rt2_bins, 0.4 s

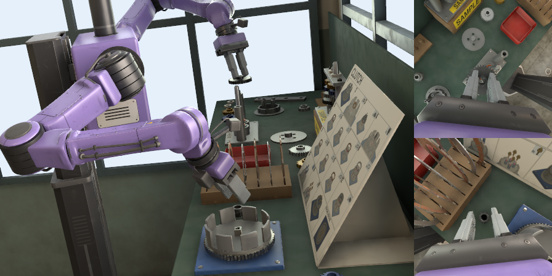R 271 -486 871, 46 26 -85, 50 -87 0, 38. L 432 83 1011, 11 -39 -91, -96 -27 0, 23. Base. Camera 85 -1526 1341, 13 94 -30, 98 -17 -13

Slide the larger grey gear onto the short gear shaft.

0 128 128 128 128 128 128 153 127 128 123 128 128 128 254 128 128 128
